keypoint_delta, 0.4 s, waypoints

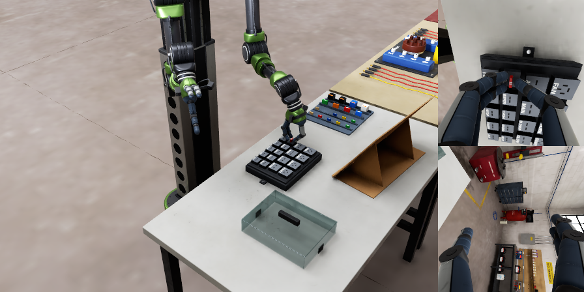R -101 707 1165, 22 17 -96, 4 -99 -17, 126, tips 0 -75 146, 12 74 147, -12 74 147. L 267 1070 1530, -7 99 7, 72 10 -68, 11, tips 0 15 145, 12 -14 147, -12 -14 147. Base. Camera 1966, -2 58 81, 100 4 0

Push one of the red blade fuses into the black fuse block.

R500500500500500500500500500t500500500i500500500m500500500 L499491501504500496496499501t500500500i500500500m500500500 B500500500
